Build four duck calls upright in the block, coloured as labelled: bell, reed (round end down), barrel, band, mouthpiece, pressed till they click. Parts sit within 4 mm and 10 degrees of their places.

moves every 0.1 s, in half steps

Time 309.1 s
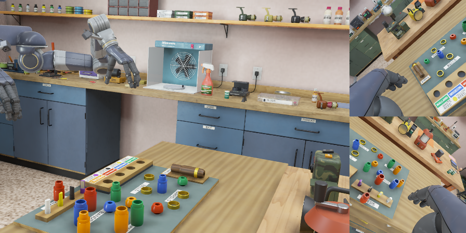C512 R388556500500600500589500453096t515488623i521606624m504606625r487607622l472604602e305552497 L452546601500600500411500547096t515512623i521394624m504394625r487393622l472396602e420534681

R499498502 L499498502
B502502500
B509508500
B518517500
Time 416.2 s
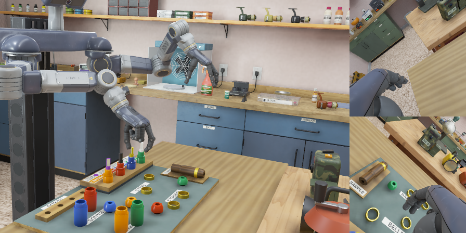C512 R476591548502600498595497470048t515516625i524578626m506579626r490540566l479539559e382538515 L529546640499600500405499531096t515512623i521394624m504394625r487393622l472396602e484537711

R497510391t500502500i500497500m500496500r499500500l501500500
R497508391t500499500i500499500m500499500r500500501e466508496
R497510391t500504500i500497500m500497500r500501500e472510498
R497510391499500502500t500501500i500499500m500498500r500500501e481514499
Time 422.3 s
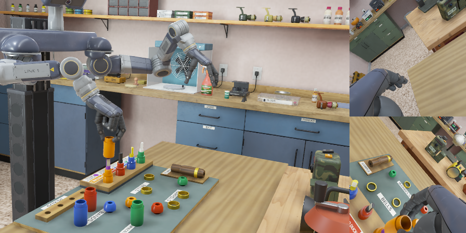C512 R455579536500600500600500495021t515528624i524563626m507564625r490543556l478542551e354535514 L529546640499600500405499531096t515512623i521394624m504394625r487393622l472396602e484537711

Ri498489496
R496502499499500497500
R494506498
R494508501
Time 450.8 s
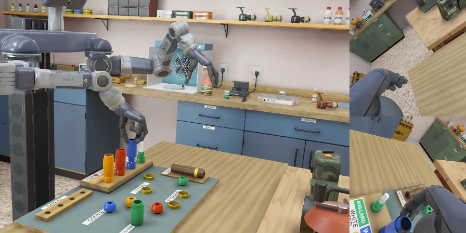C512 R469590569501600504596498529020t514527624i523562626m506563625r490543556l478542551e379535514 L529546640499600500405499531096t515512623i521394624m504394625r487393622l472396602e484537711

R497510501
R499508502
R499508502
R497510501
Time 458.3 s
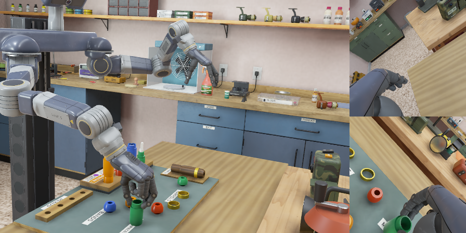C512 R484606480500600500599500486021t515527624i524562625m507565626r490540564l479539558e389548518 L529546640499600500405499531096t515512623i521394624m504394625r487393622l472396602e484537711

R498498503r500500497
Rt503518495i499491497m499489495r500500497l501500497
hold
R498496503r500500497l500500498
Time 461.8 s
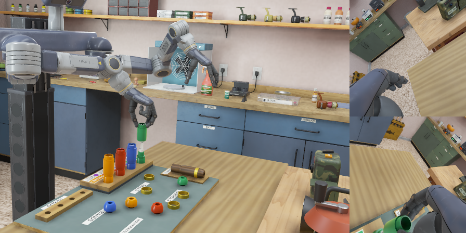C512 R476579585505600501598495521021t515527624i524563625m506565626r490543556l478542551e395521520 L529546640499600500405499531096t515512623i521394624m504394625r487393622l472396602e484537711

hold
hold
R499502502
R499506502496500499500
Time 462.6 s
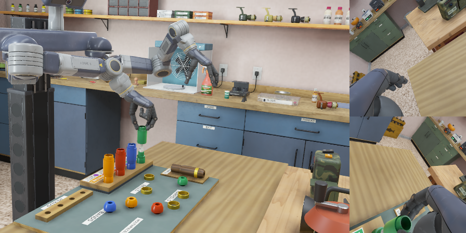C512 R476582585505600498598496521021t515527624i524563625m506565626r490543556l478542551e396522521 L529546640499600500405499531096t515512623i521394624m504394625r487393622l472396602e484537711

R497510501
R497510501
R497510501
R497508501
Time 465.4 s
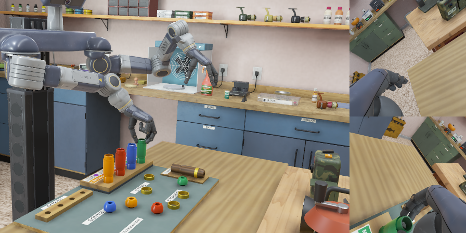C512 R476594586507600499598494521021t515526624i524561624m505564625r490543556l478542551e398531520 L528546640499600500405500531096t515512623i521394624m504394625r487393622l472396602e484537711

R497538498
R497544498
R501500498500500500500
R501500498
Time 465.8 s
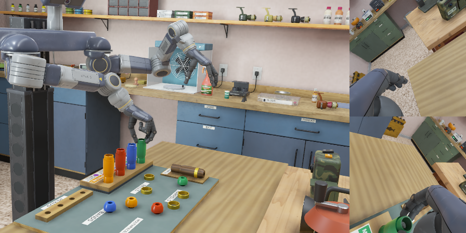C512 R476594585506600498598494521021t514527623i524561625m506564625r490543556l478542551e398530521 L529546640499600500405499531096t515512623i521394624m504394625r487393622l472396602e484537711

hold
hold
hold
hold
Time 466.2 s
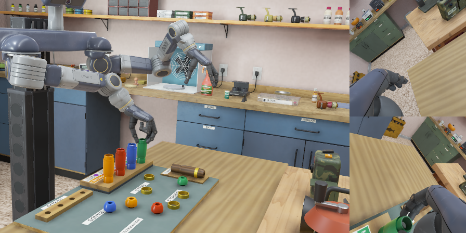C512 R477594586507600498598494521020t513527623i524561625m506564625r490543556l478542551e398530521 L529546640499600500405499531096t515512623i521394624m504394625r487393622l472396602e484537711

R498502499t504521494i498491497m500488495
R498500499t501508498i499496499m500496498
Rt500499500i500501500m500501500
Rt500498500i500502500m500502500
Rt500497500i500503500m500504500
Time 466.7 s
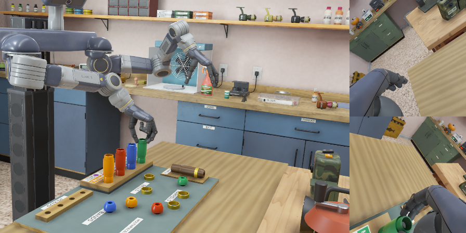C512 R477594586506600499598494521023t513525623i524562625m506565625r490543556l478542551e398530520 L529546640499600500405499531096t515512623i521394624m504394625r487393622l472396602e484537711

Rt500496500i500504500m500505500
Rt501494500i500508500m500507500r500500503l500499501
R498498499t501494501i500507500r500500504l501498505
Rt502495501i500506500r500499504l500499504
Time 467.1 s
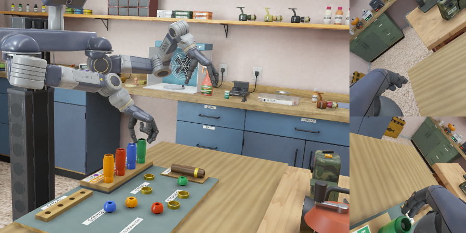C512 R477594586506600498598494521036t514520624i524570625m506572625r490543558l478541552e398530520 L529546640499600500405499531096t515512623i521394624m504394625r487393622l472396602e484537711

Rt501500501r500498506l501499506
R499496502t500498500i500506500m500505500r500497504
R499484502t500499500r500499502l501499504
R499474497r500500502e497480501
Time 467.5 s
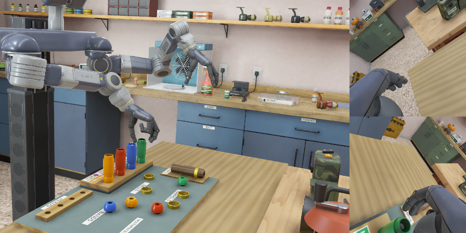C512 R477593586507600499598494521044t515517624i524576625m506576625r490540564l479539558e398529520 L529546640499600500405499531096t515512623i521394624m504394625r487393622l472396602e484537711

R507476483r500500502e494478501
R520484468502502501500
R535502446
R545518427501504503500r500500501
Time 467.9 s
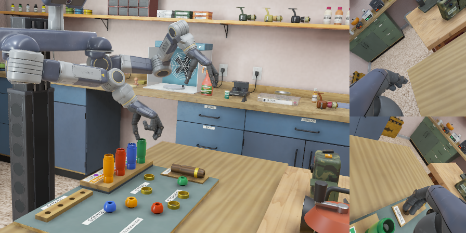C512 R481590579506600499598494520046t515516624i524577625m506578625r490540565l479539559e396527520 L529546640499600500405499531096t515512623i521394624m504394625r487393622l472396602e484537711

R550528420e498520496
R550532420502502501500
R550532420502504501500
R550532420
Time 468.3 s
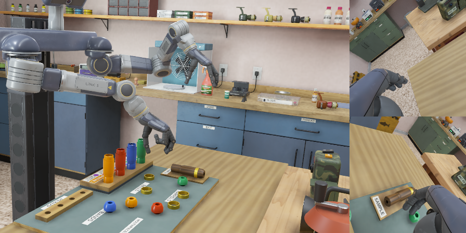C512 R493597561504600500598496517046t515516624i524577625m506578625r490540566l479539559e396533519 L529546640499600500405499531096t515512623i521394624m504394625r487393622l472396602e484537711

R550532423499502502500e522538510
R550532423499504502500e529534515
R552530421e531540519
R550530420500502500500e539542524
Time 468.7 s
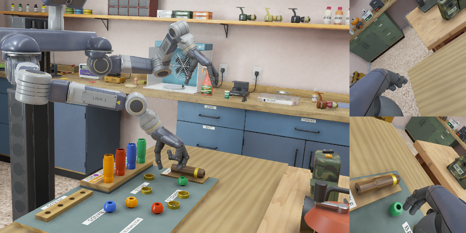C512 R505604544502600500599498515046t515516624i524577625m506578625r490540566l479539559e402542522 L529546640499600500405499531096t515512623i521394624m504394625r487393622l472396602e484537711

R549532422499504502500e548536533
R544534428e549536538
R531530448500502500500
R516526470500502500500
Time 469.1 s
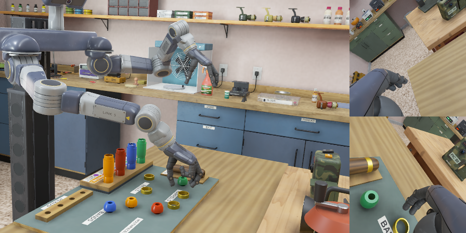C512 R514611529501600501599499513046t515516624i524577625m506578625r490540566l479539559e411549529 L529546640499600500405499531096t515512623i521394624m504394625r487393622l472396602e484537711

R505514489
R499502497
hold
hold
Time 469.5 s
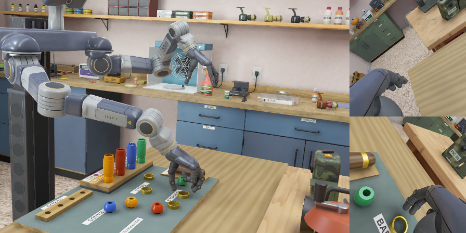C512 R515613527501600500599499513046t515516624i524577625m506578625r490540566l479539559e413551531 L529546640499600500405499531096t515512623i521394624m504394625r487393622l472396602e484537711

R497516501t500504500i499497501m500496500
R498530499t500505500i499496501m500495500
R497522501t500505500i500495500m500495500
Rt500504500i500494500m501495500
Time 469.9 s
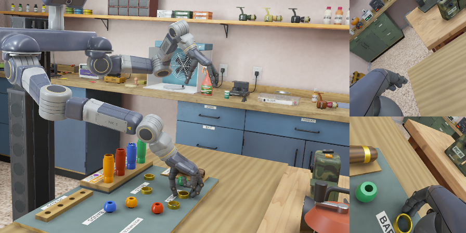C512 R515618527501600501599499513037t515521624i524573626m506573625r490540566l479539559e413553532 L529546640499600500405499531096t515512623i521394624m504394625r487393622l472396602e484537711

Rt500504500i500494500m501495500
R497498501t500504500i500495500m500495500
Rt500504500m500495500
Rt500501500m500499500
Rt500508498i499495498m500497498r500500499l500500499
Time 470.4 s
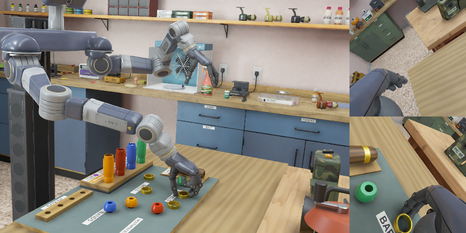C512 R515618527501600500599499513031t515522625i524569626m507568626r490540566l479539559e413553532 L529546640499600500405499531096t515512623i521394624m504394625r487393622l472396602e484537711

Rt501515496i499492498m500494497r500500497l500500497
Rt502519495i499491498m499492497l501500497
Rr500500497
Ri499491498r500500497l501501497
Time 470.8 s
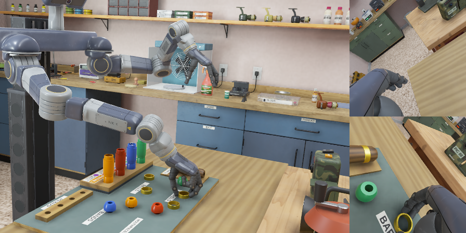C512 R515618527501600500599499513029t515524624i524568626m506568625r490540563l479539556e413553532 L529546640499600500405499531096t515512623i521394624m504394625r487393622l472396602e484537711

Rt501517496
R496498502i498490498r500500497
Rr500501497l500500498
hold
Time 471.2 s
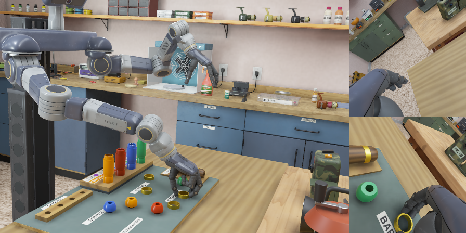C512 R515618527501600500599499513029t515524624i523568626m506568625r490541559l479540553e413553532 L529546640499600500405499531096t515512623i521394624m504394625r487393622l472396602e484537711

hold
R493482503r500501498l500501498
R484464506
R463448516500498500500e463470465
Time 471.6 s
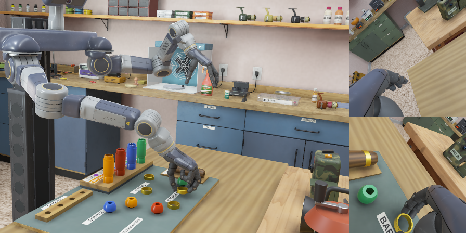C512 R513613528501600500599499513029t515524624i523568626m506568625r490542557l478541551e411551530 L529546640499600500405499531096t515512623i521394624m504394625r487393622l472396602e484537711

R440440527500496500500r500501499l500501499e442460453
R424442533e431460452
R417448535503496499500e429460459
R415452539
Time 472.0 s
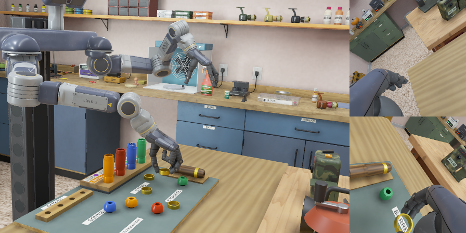C512 R497601535502600501599498516029t515524624i523568626m506568625r490542556l478542551e396542519 L529546640499600500405499531096t515512623i521394624m504394625r487393622l472396602e484537711

R416454542502496501500
R416456542e433466478
R415454539502496501500e435466485
R415456539e435464489
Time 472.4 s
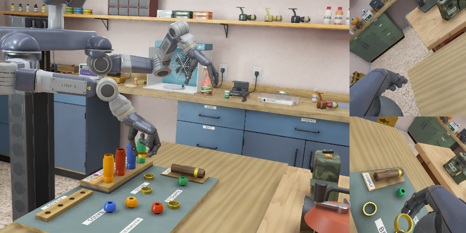C512 R479591544502600501598498518029t515524624i523568626m506568625r490542556l478542551e380534514 L529546640499600500405499531096t515512623i521394624m504394625r487393622l472396602e484536711

R417460540503496499500e434468494
R421468538
R431480533500496500500
R454500522
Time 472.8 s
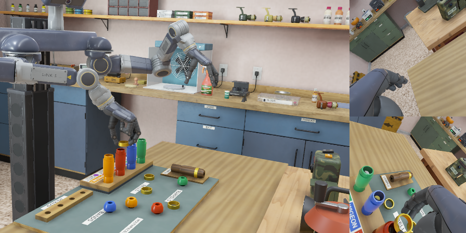C512 R463586551502600501598498520029t515524624i523568626m506568625r490542556l478542551e366528513 L529546640499600500405499531096t515512623i521394624m504394625r487393622l472396602e484537711

R478514511502498501500
R492512504
hold
hold
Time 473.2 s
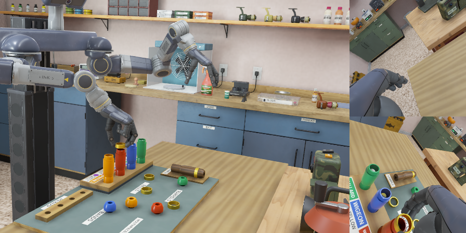C512 R461588552502600502598498521029t515524624i523568626m506568625r490542556l478542551e364530513 L529546640499600500405499531096t515512623i521394624m504394625r487393622l472396602e484537711

hold
R500500500503500499500
R501504498504500501500
R499508497
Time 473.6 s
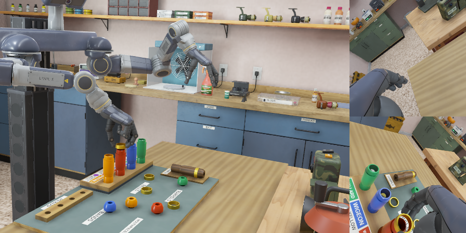C512 R462589552501600504598498521029t515524624i523568626m506568625r490542556l478542551e363531513 L529546640499600500405499531096t515512623i521394624m504394625r487393622l472396602e484537711

R497512501t500517496i499490497m501493498
R499512502
R499510502
R497504501
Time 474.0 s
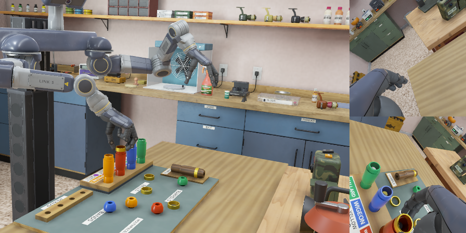C512 R462591552501600504598498521029t514524624i524567625m507568625r490542556l478542551e364532513 L529546640499600500405499531096t515512623i521394624m504394625r487393622l472396602e484537711

R497498501e504496501
Re504494501
hold
hold
Rt503517496
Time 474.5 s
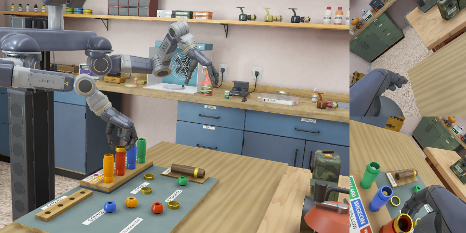C512 R461591552501600504598498521029t513524624i524567625m507568625r490542556l478542551e364531513 L529546640499600500405499531096t515512623i521394624m504394625r487393622l472396602e484537711

Rt502513497i499493498m500494498
Rt501504499i500498499m500498499
Rt500499500i500501500m500501500
Rt499498500i500502500m500502500
Rt499497500i500503500m500503500
Rt500496500i500504500m500504500
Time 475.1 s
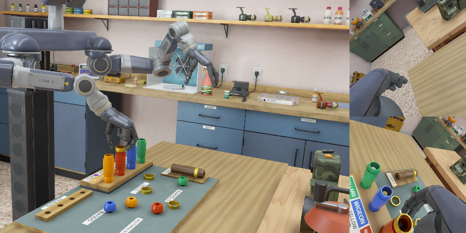C512 R461591552501600504598498521034t513521624i524570625m507570625r490542556l478542551e364531513 L529546640499600500405499531096t515512623i521394624m504394625r487393622l472396602e484537711

Rt500497500
Rt501499500i500503500r500499504l500499501
R499496502m500501500l501498505
R497482501497500498500t501501500r500497505l500499504
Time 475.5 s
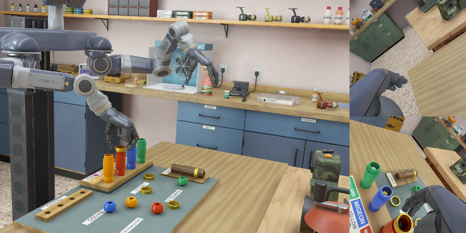C512 R461591552501600504598498521040t514519624i524574625m507573625r490542559l478540552e364531513 L529546640499600500405499531096t515512623i521394624m504394625r487393622l472396602e484537711

R496470499493500495500r500499505l501499506
R494476501493500495500r500499505
Rr500501503l501499504
R499498502r500500502l500500502
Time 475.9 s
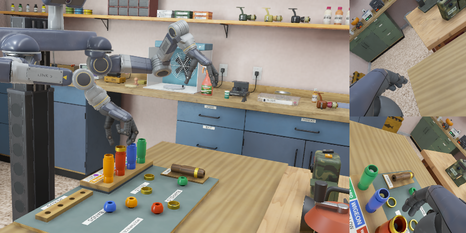C512 R461587552504600500598496521039t514520624i524574625m507574625r490540565l479539558e362529513 L529546640499600500405499531096t515512623i521394624m504394625r487393622l472396602e484537711

hold
Rt501508500i499491500m499491500l500500501
Rt501502500i499499500m499499500
Rt501508499i499496499m500496499r500500499l500500499
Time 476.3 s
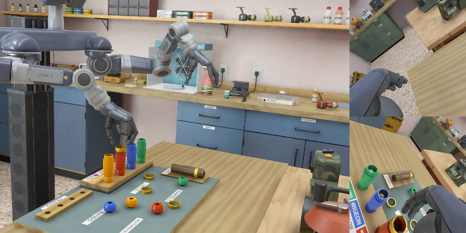C512 R461587552504600500598496521030t515524624i524569626m506569625r490540566l479539560e363529513 L529546640499600500405499531096t515512623i521394624m504394625r487393622l472396602e484537711

Rt500504500i500494500m500495500r500500501l501500500
Rt500503500i500496500m500495500l501500500
Rt500502500i500496500m500496500r500500501l500500501
Rt500503500i500497500m500497500
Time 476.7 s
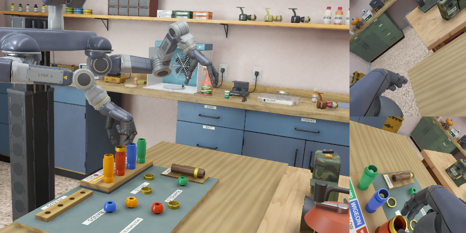C512 R461587552504600500598496521022t515528624i523565625m506565625r490540566l479539560e363529513 L529546640499600500405499531096t515512623i521394624m504394625r487393622l472396602e484537711

hold
Rt500499500i501500500m500499500
Rt500506499i500497499m500496499r500500499l500500499
Rt500502500i500499500m500499500r499500500
Rt500504499i499497499m500498499r500500499
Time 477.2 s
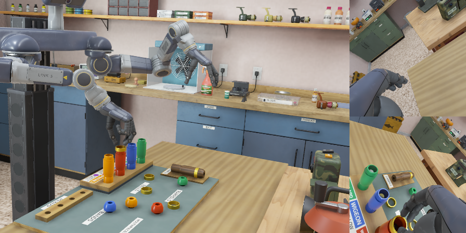C512 R461587552504600500598496521015t515531624i524562625m506561625r490540566l479539559e363529513 L529546640499600500405499531096t515512623i521394624m504394625r487393622l472396602e484537711

Rt501509498i499495499m500496499r500500497l500500498
Rt500499501i500501501m500501501r500501500l500500501
Ri501502501r500500501
hold
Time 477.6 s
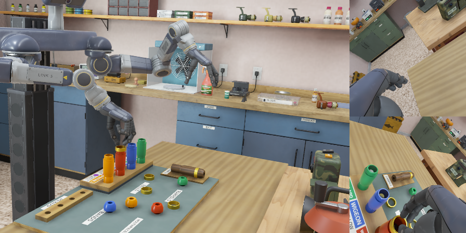C512 R461587552504600500598496521012t516534624i523561625m506561625r490540565l478539559e363529513 L529546640499600500405499531096t515512623i521394624m504394625r487393622l472396602e484537711

hold
R497504501m500501500
R497510501
R497514501
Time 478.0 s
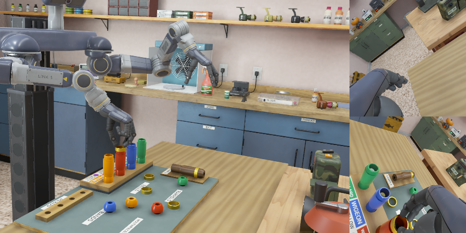C512 R461588552504600500598496521015t515532625i524562625m506562626r490540566l478539560e363529513 L529546640499600500405499531096t515512623i521394624m504394625r487393622l472396602e484537711

R499514502e501502498
R497514501
R497516501
R497520501t500499500
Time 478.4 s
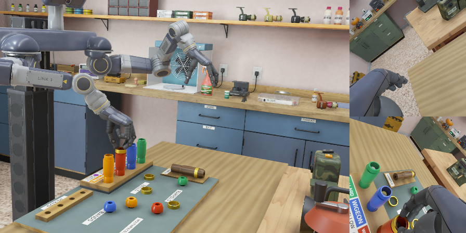C512 R461590552504600500598496521015t515532625i524562625m506562625r490540566l478539560e363530513 L529546640499600500405499531096t515512623i521394624m504394625r487393622l472396602e484537711

R497520501
R496520499
R496524499
R496526499i500502501
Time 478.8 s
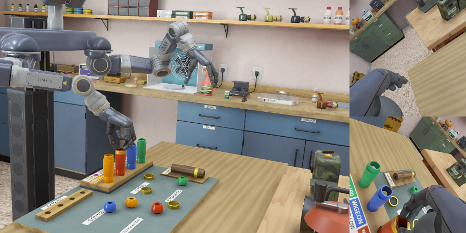C512 R461591552505600500598495521015t515531624i524561625m506561625r490540566l478539560e363531513 L528546640500600500405500531096t515512623i521394624m504394625r487393622l472396602e484537711

Rm500502501
R496518499
R496508499
R496498499501500503500i500503500m501502501
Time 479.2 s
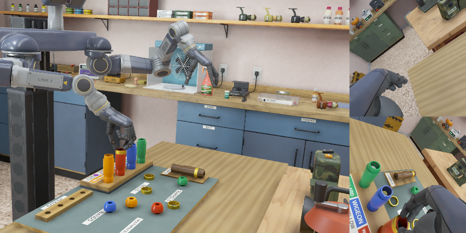C512 R461591552504600500598496521015t515532624i524561625m506562625r490540566l478539560e363531513 L529546640499600500405499531096t515512623i521394624m504394625r487393622l472396602e484537711

R496492499t500499500
R497490501i500502500
Ri500499500
Rt500501500m499499500
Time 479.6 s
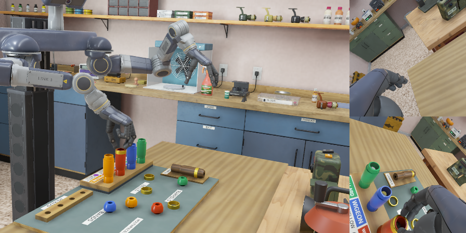C512 R461590552504600501598496521018t515531624i524563625m507563626r490540566l478539560e363531513 L529546640499600500405499531096t515512623i521394624m504394625r487393622l472396602e484537711

hold
hold
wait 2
R500500500
hold
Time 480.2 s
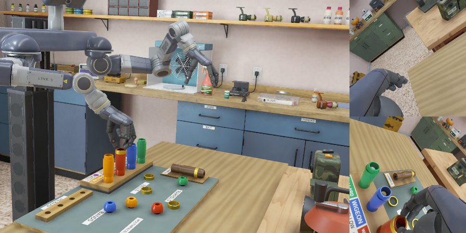C512 R461590552504600501598496521016t515532624i524562625m506562626r490540566l478539560e363531513 L529546640499600500405499531096t515512623i521394624m504394625r487393622l472396602e484537711

hold
hold
R502488497500502500500t500491500i500508500m500508500e504488501
R512480489500504500500t500485500i500515500m500515500e512486501
R534486472500506500500t500486500e529498500
